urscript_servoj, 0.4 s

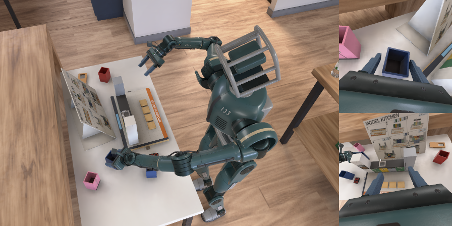R joints 122 124 -104 132 -95 61 -1, 355 -447 305, 76 12 -64, 16 -99 1, 68. L joints 84 -3 -135 53 -123 3 62, 636 -90 63, 53 -55 -64, -72 -70 1, 76. Torso joints 485. Base. Camera 589 669 1411, -20 -57 -80, -95 31 2
servoj([2.1226, 2.1720, -1.8150, 2.3076, -1.6571, 1.0599, -0.0114]) # right
rq_move(98) # right
servoj([1.4709, -0.0572, -2.3541, 0.9278, -2.1476, 0.0584, 1.0736]) # left
rq_move(80) # left
set_torso([0.485])
set_base([0.000, 0.000, 0.0000])

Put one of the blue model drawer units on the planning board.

servoj([1.4731, -0.0622, -2.3637, 0.9229, -2.1402, 0.0531, 1.0762]) # left
rq_move(172) # left
set_base([0.000, 0.000, -0.0001])
